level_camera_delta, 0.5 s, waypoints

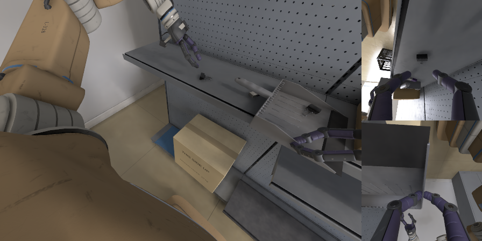R 287 277 169, -52 71 48, -67 0 -74, 0, tips 0 -5 146, 0 9 146. L 64 233 513, 61 78 -15, 24 0 97, 45, tips 0 31 146, 0 -31 147. Camera 1274, 0 76 66, 100 0 0

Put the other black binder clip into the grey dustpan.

R500500500t500508496i500488495 L520557497500500500501t500500500i500500500
